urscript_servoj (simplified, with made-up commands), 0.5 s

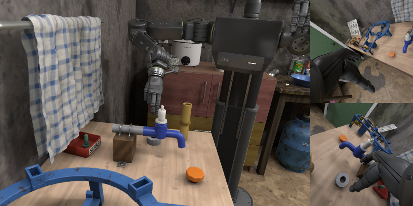R joints 88 65 -105 120 54 -47 46, 492 -209 994, 0 0 -100, 92 40 0, 72, tips 12 -3 105, 20 81 106, 5 81 105, -9 34 55, -18 33 50. L joints -10 135 46 124 110 -66 64, 412 167 1307, 0 0 -100, -100 0 0, 81, tips 13 10 103, 18 -89 104, 3 -89 105, -11 -90 102, -24 -88 86. Torso joints 799. Base. Camera 1178 146 1315, -82 -43 -36, -49 87 6
right: servoj([1.5384, 1.1341, -1.8287, 2.0938, 0.9502, -0.8220, 0.7984])
right: rq_move(28)
right: set_thumb([0.012, -0.003, 0.105])
right: set_index([0.020, 0.081, 0.106])
right: set_middle([0.005, 0.081, 0.105])
right: set_ring([-0.009, 0.034, 0.055])
right: set_little([-0.018, 0.033, 0.050])
left: servoj([-0.1803, 2.3632, 0.8104, 2.1663, 1.9144, -1.1539, 1.1163])
left: rq_move(0)
left: set_thumb([0.013, 0.010, 0.103])
left: set_index([0.018, -0.089, 0.104])
left: set_middle([0.003, -0.089, 0.105])
left: set_ring([-0.011, -0.090, 0.102])
left: set_little([-0.024, -0.088, 0.086])
set_torso([0.799])
set_base([0.000, 0.000, 0.0000])

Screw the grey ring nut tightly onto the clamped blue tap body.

right: servoj([1.3424, 1.0533, -1.8836, 1.9637, 0.6809, -0.6740, 0.9469])
right: rq_move(27)
right: set_thumb([0.013, -0.003, 0.105])
right: set_middle([0.006, 0.082, 0.105])
right: set_little([-0.017, 0.033, 0.050])
left: servoj([-0.1800, 2.3617, 0.8079, 2.1735, 1.9096, -1.1505, 1.1220])
set_torso([0.801])
set_base([0.000, 0.000, 0.0002])
